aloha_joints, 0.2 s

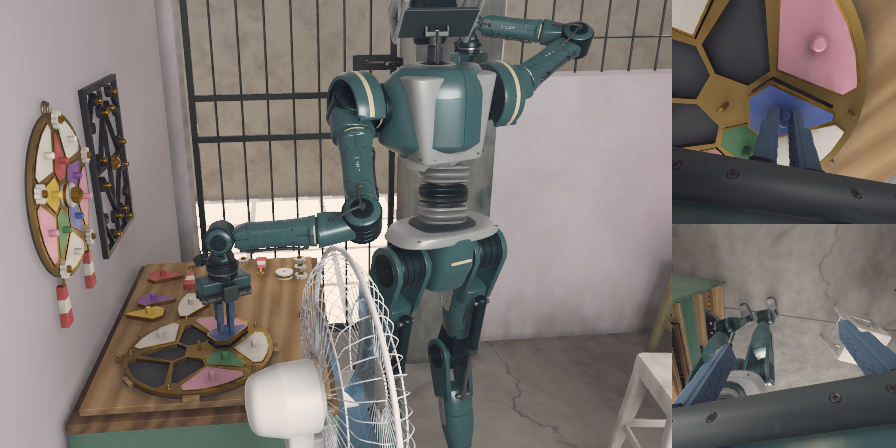R joints -2 113 32 128 -54 97 -132, 285 -304 455, 0 0 -100, 0 -100 0, 110. L joints -52 13 72 95 -128 86 -60, -70 602 62, -1 2 -100, 8 -100 -2, 12. Torso joints 491. Base. Camera -1289 934 753, 84 -42 -34, -45 -89 -1
[-0.908, 0.233, 1.264, 1.653, -2.237, 1.501, -1.051, 0.11, -0.044, 1.965, 0.567, 2.234, -0.941, 1.696, -2.312, 1.00, 0.491, 0.000, 0.000, 0.000]

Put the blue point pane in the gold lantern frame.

[-0.899, 0.211, 1.242, 1.673, -2.284, 1.455, -1.036, 0.00, -0.044, 1.966, 0.568, 2.234, -0.940, 1.696, -2.311, 1.00, 0.491, 0.000, 0.000, 0.000]
